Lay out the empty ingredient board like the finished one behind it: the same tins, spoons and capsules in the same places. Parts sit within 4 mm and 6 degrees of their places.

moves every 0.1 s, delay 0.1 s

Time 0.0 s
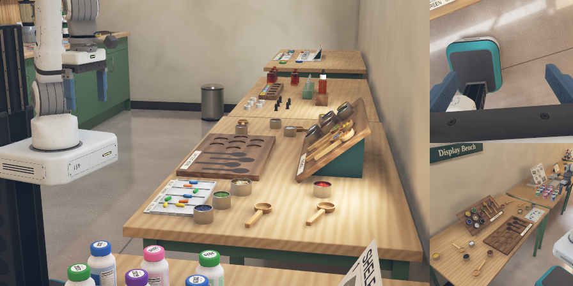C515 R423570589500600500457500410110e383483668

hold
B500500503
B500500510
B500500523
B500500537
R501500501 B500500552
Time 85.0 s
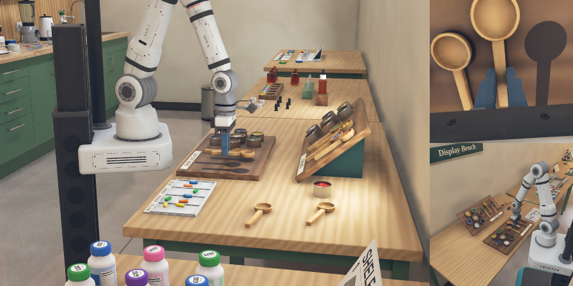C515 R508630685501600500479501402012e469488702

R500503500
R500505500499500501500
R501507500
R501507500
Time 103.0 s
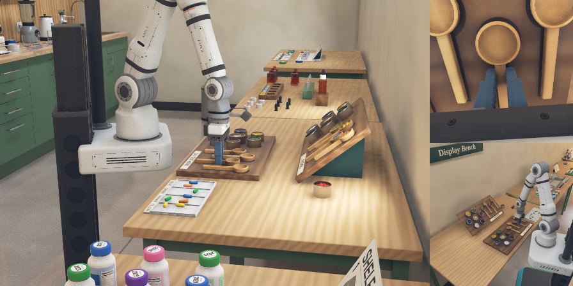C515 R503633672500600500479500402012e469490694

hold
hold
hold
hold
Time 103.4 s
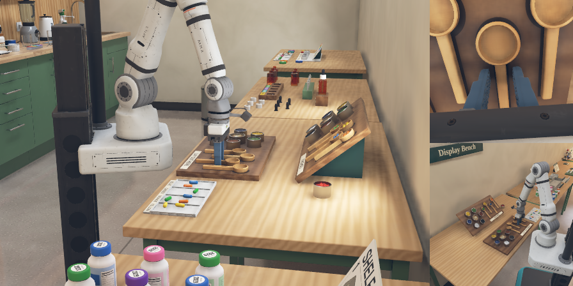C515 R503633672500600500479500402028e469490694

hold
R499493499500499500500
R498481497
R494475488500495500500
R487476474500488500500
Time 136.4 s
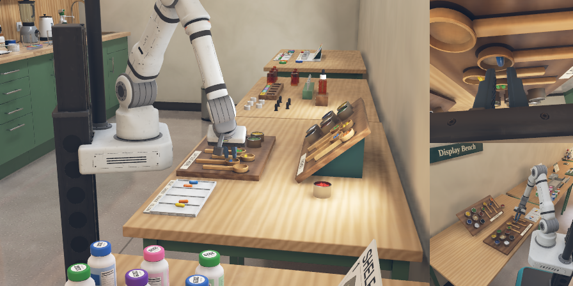C515 R511624670515576563403500522014e472500671

R484493458492521503500
R483498451490526505500
R484500452490528506500
R484501454490528507500
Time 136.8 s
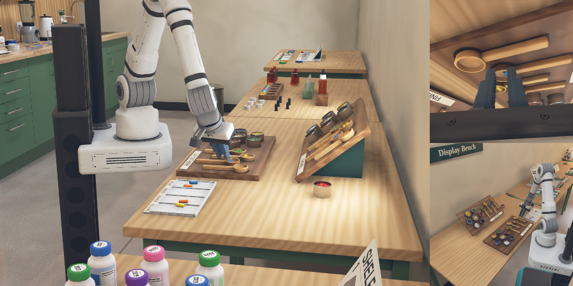C515 R505622653528584547414500551014e463497670

R484502455491528508500
R484502457491529509500
R483501459492529509500
R483501460494528510500
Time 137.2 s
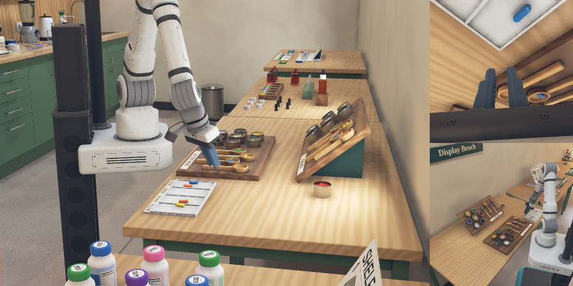C515 R498623633532592523443500582014e456494671

R482501459495528511500
R482501458496528512500
R481501459497529512500
R480501458498529512500
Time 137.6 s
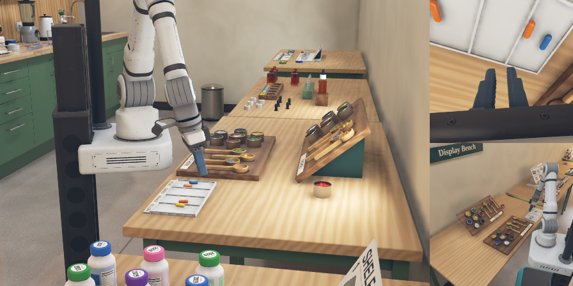C515 R490623616522597505482499598014e454495669

R479502457499528512500
R479505457501527512500
R479508458502524511500
R484512468501517507500
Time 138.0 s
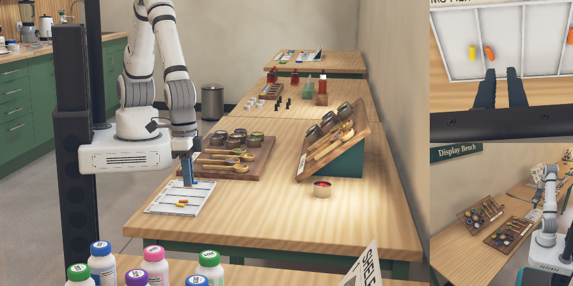C515 R482625597506600499523500597014e455499662

R490514480500510504500
R496509491500505502500
R499503498
hold
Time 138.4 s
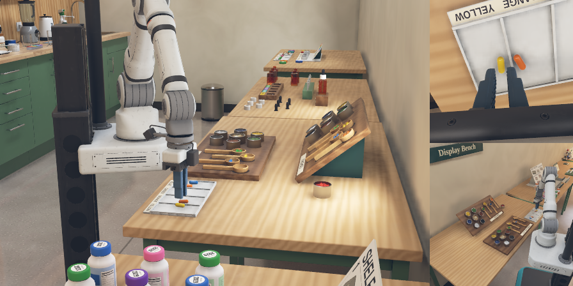C515 R478630589500600500536500593014e456506653

hold
R505507498500499500505
R509513496
R507515497
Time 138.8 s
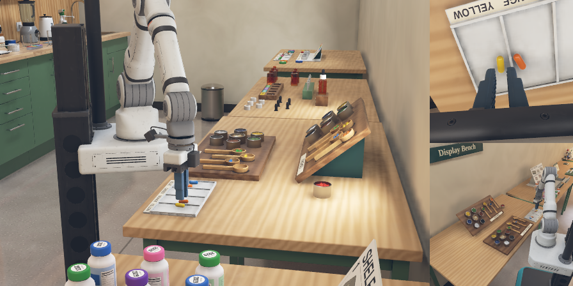C515 R479631589500600500535500594014e457507653

R503512499
R501507500
hold
hold
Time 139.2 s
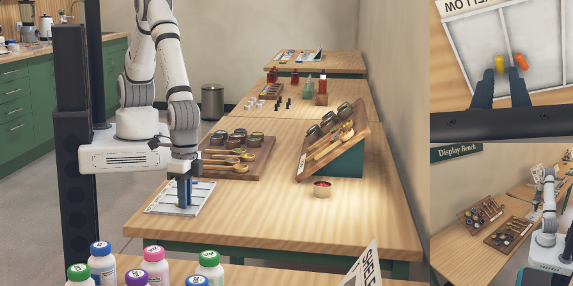C515 R481636588500600500535500594019e459510650

hold
hold
R500500500500500500491
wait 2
R500500500500500500497
hold
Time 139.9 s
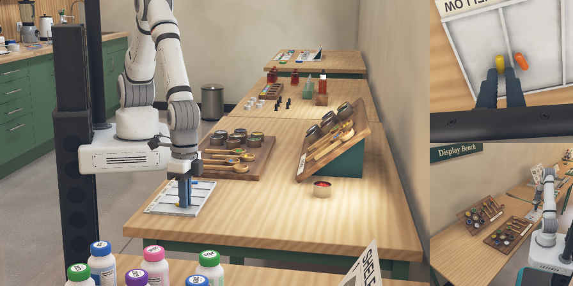C515 R481636588500600500535500594010e459510650

hold
R500493500
R501482501500499500500
R506473510499494497500
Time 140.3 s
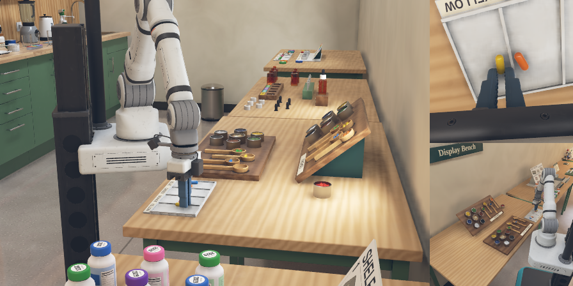C515 R481635588500600500535500594009e458509650

R514471524498487494500
R520475536498482492500
R524484542499478491500
R526493545500476489500
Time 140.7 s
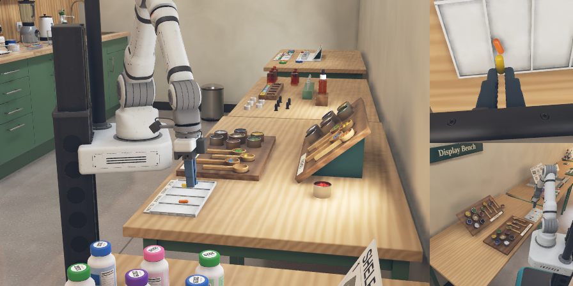C515 R486623598508600498519500598009e457500661

R527497547500474488500
R526499548501473488500
R526499548503472488500
R526499548505472488500
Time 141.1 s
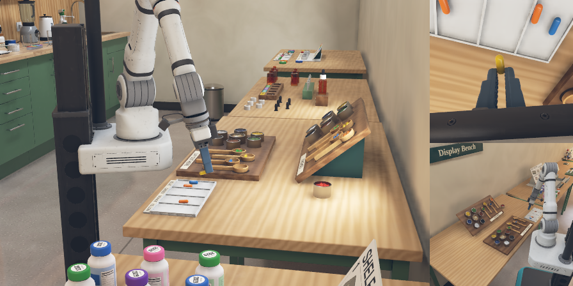C515 R498621620525597506476501597009e457493673

R525499548506472488500
R524499548507472488500
R523499548508472489500
R523499549509472491500
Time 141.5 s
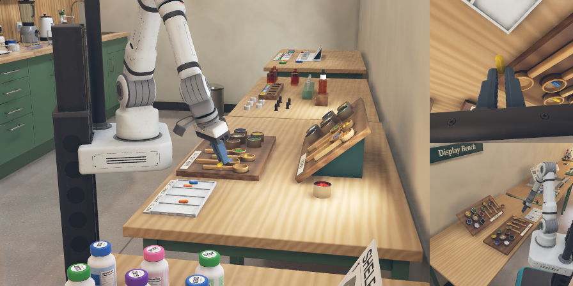C515 R507621638534591523443501582009e459493674

R523499551510472492500
R523499551511473493500
R522499550511475494500
R521501549510477495500
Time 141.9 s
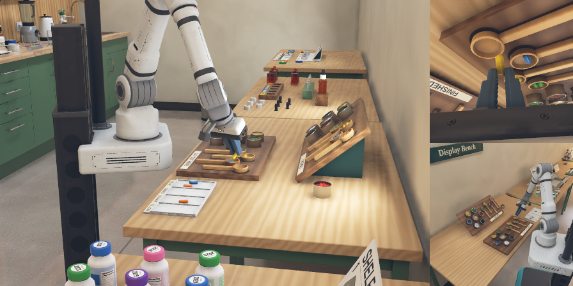C515 R517620660530582549415500552009e467496675

R519503546509480496500
R516506538508485498500
R511510525505491499500
R506509513503495499500
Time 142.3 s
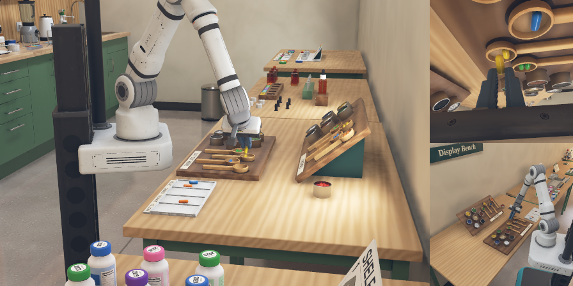C515 R525621680517573566403500525009e478500676

R502504506
R501501501500500500500
R500500500
hold
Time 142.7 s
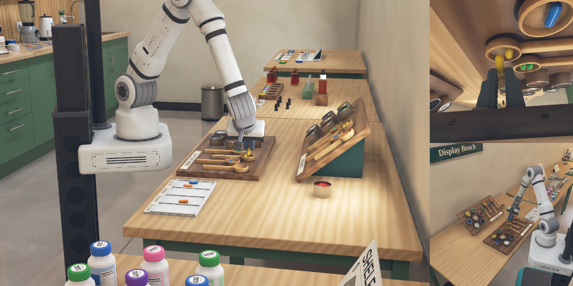C515 R527624683515572568402500521009e481502676

R500502500
R500506499500501500500
R500508499
R499507500
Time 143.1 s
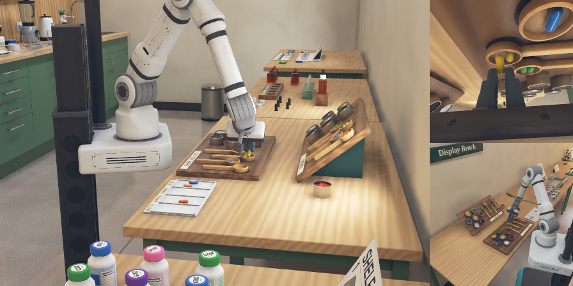C515 R527626683515572568402500522009e482503675

R499505501
R500503502
R501502503
hold
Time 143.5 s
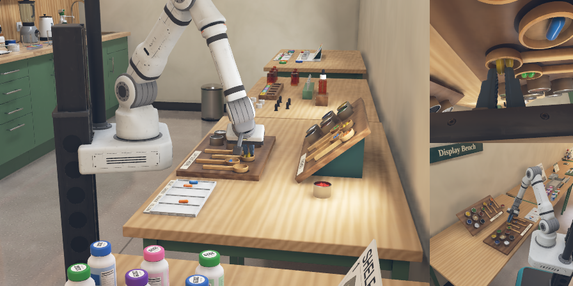C515 R527627683515572568402500522009e483504674

hold
hold
R500500500500500500505
hold
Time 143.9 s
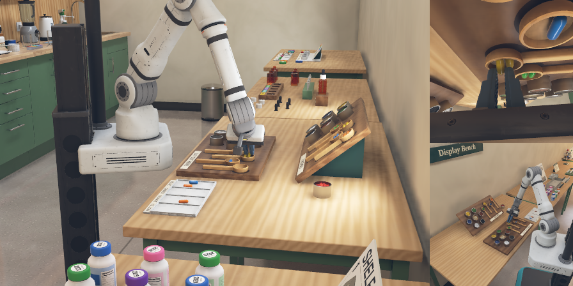C515 R527628684515572568402500522009e483504674

hold
hold
hold
hold
R496491496500502500500
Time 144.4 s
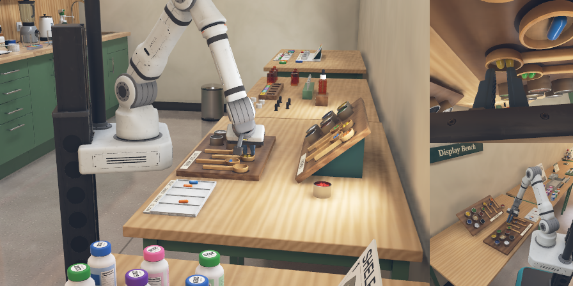C515 R527628684515572568402500522014e483504674

R492484490498505501500
R484486479493514502500
R478494469489522504500
R476498466488526506500
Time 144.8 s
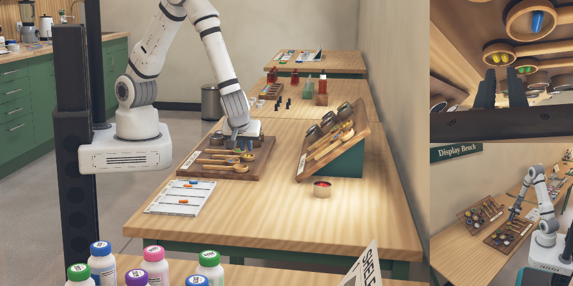C515 R524623679521575563405500532014e476499676

R478500468488527507500
R479501471489528508500
R478502472490528510500
R478502472491527511500
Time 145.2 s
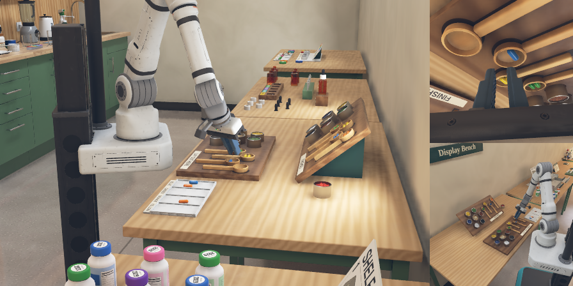C515 R512623663534588534429500570014e462491682

R478501472492527512500
R477501472493527512500
R476502473494527513500
R476502473495527514500
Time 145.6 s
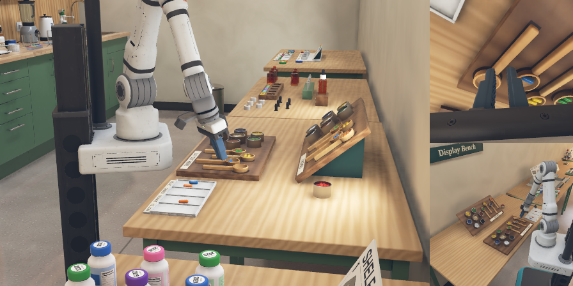C515 R504623653528595513458499591014e458489685

R475502472497527514500
R472505471498527514500
R471508472499526514500
R477511477500519511500
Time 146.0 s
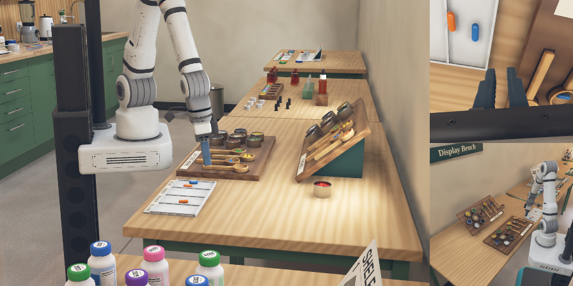C515 R493625641511599501498500600014e457489684

R484513484501512507500
R492510492
hold
hold
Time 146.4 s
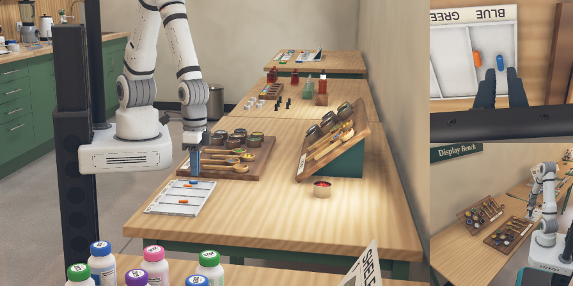C515 R486629633500600500518500598014e459492677

hold
R504507500500499501504
R507513500500497501500
R506515499
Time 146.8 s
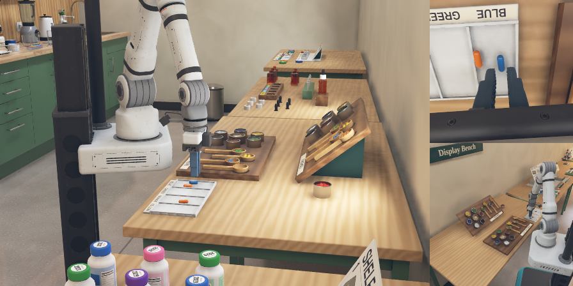C515 R486630633500600500517500598014e460493676

R503512499
R501507500
hold
hold
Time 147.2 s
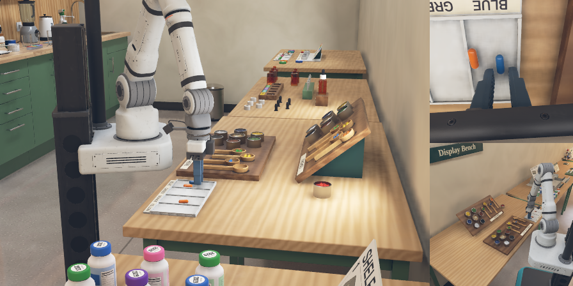C515 R488635633499600500515500599018e463496672

hold
hold
R500500500500500500492
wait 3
R500494501500499499497
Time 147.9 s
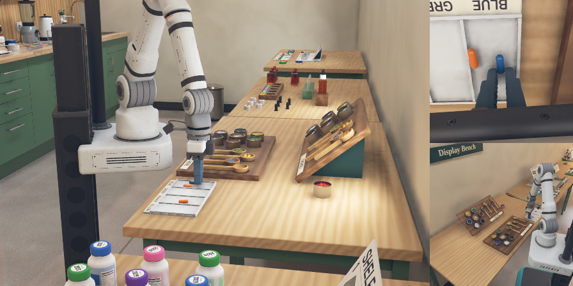C515 R488635633499600500515500599010e463496672

R501482501500498499500
R504474505499492496500
R511474511499482491500
R516479517501475488500
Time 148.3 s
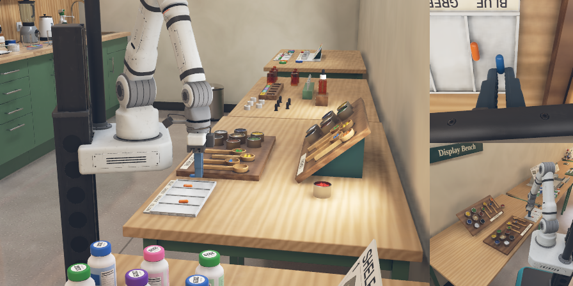C515 R489629634502600499510500600009e460492677

R518485520502473487500
R519490521503473487500
R519493521504473487500
R518496522505473488500
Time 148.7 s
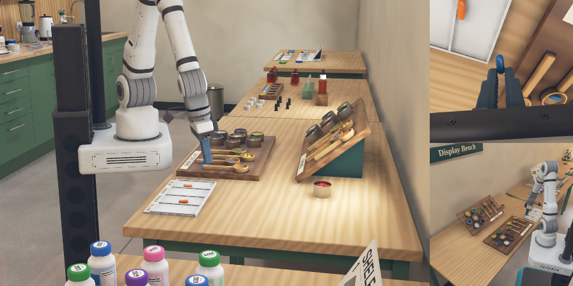C515 R497621643522597508467500594009e455488684

R516497522506472488500
R516498522508472489500
R516499522509473490500
R515499523510473491500
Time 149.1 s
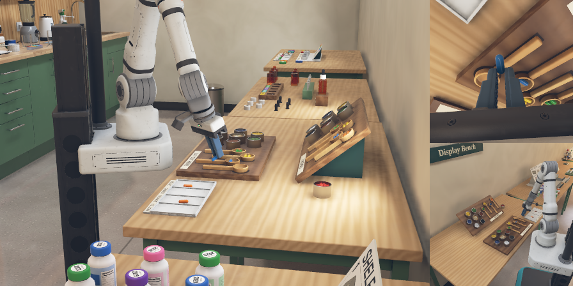C515 R503620652530592525436500577009e457490682

R515499524510473492500
R515500525511473493500
R516502527512473494500
R514506524511478496500
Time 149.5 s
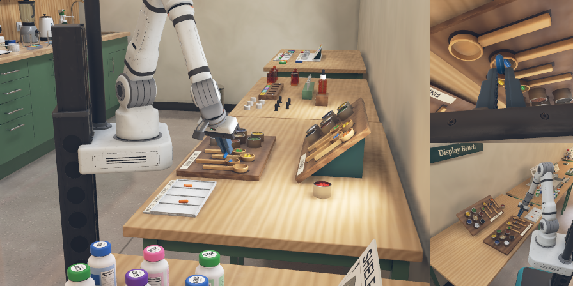C515 R511620664523581553409500540009e467496674

R511509519507485498500
R507508512504492499500
R502505505502497499500
R500501500
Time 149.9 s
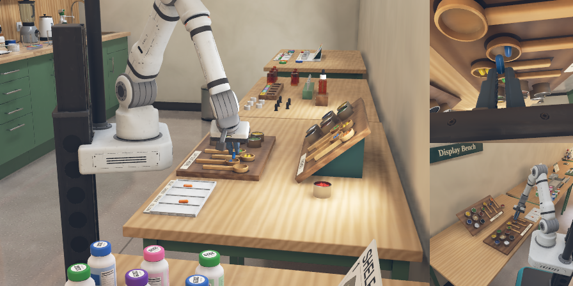C515 R515623671514575564402500522009e474500671

hold
hold
R500504500500501500500
R500508500500502500500
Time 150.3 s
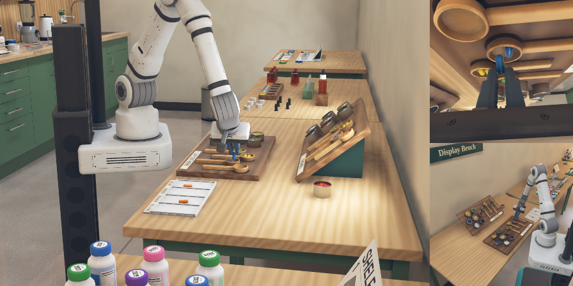C515 R515624671514575565402500521009e474501671

R500508500
R500505500
R500504502
R500503503
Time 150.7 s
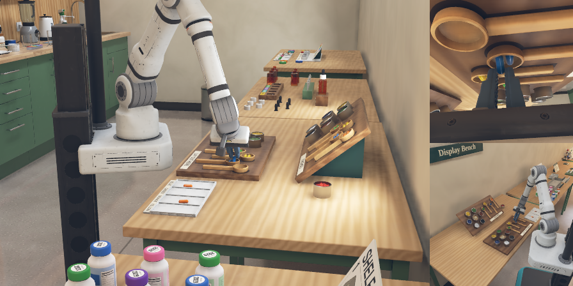C515 R515627671515575565403500523009e475502669

R500502502
R500501501
hold
hold
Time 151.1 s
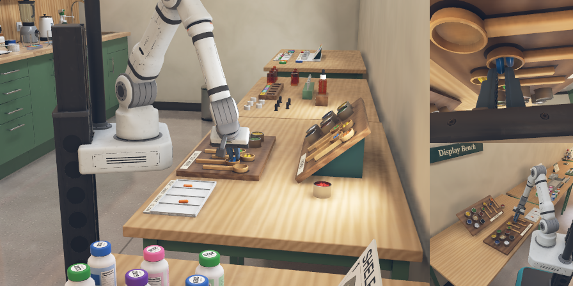C515 R515627672515575565403500523009e476503669

hold
R500501500
hold
hold
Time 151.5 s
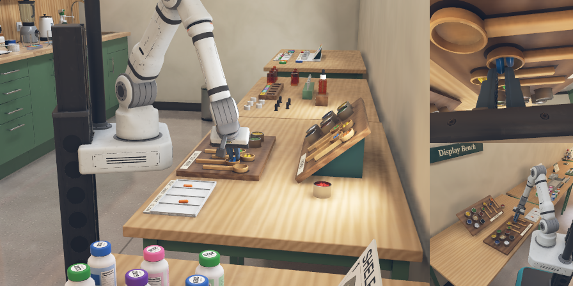C515 R515628672515575565403500523009e476503669

hold
R500500500500500500505
hold
hold
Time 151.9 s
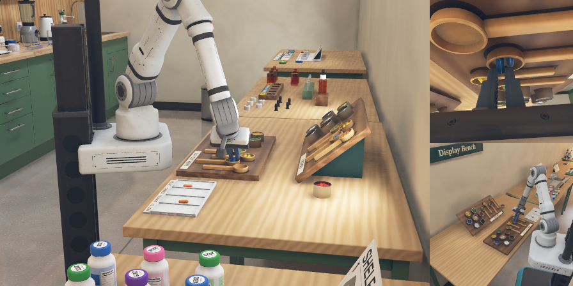C515 R515628672515575565403500523009e476503669

hold
hold
R500500500
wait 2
R497491494499501500500
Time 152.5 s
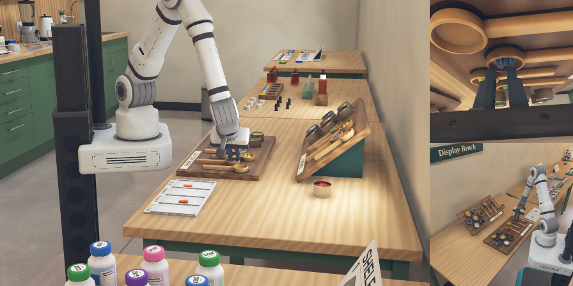C515 R515628672515575565403500523014e476503669

R493483485498504501500
R486485469494511502500
R481493454490518504500
R478499447487523506500
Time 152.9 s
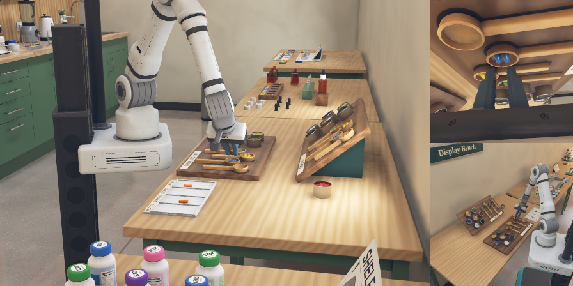C515 R511623662521579558406500534014e467498670

R477501446486525508500
R477502446486527509500
R477502446487528511500
R476502447488528513500
